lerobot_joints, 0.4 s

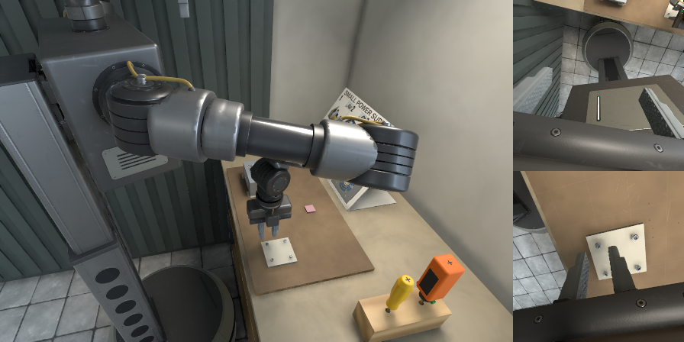R joints 83 42 -122 138 -68 -29 -69, 306 -282 74, 0 0 -100, 94 -34 0, 26. L joints 169 14 -106 115 -46 69 -170, 269 58 593, 0 0 -100, -35 -94 0, 110. Torso joints 826. Base. Camera 1 -700 703, 42 66 -62, 85 -53 1
{"right_j1.pos": 83.5, "right_j2.pos": 42.2, "right_j3.pos": -121.6, "right_j4.pos": 137.8, "right_j5.pos": -67.8, "right_j6.pos": -29.4, "right_j7.pos": -69.2, "right_grip.pos": 23, "left_j1.pos": 168.5, "left_j2.pos": 13.8, "left_j3.pos": -105.6, "left_j4.pos": 115.1, "left_j5.pos": -45.7, "left_j6.pos": 69.4, "left_j7.pos": -170.1, "left_grip.pos": 100, "t1.pos": 826.4, "forward.pos": 0.0, "left.pos": 0.0, "turn_left.pos": 0.0}

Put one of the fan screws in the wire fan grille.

{"right_j1.pos": 81.2, "right_j2.pos": 42.7, "right_j3.pos": -121.6, "right_j4.pos": 135.7, "right_j5.pos": -66.6, "right_j6.pos": -30.8, "right_j7.pos": -71.9, "right_grip.pos": 21, "left_j1.pos": 168.6, "left_j2.pos": 13.8, "left_j3.pos": -105.6, "left_j4.pos": 115.1, "left_j5.pos": -45.8, "left_j6.pos": 69.4, "left_j7.pos": -170.1, "left_grip.pos": 100, "t1.pos": 826.4, "forward.pos": 0.0, "left.pos": 0.0, "turn_left.pos": 0.0}
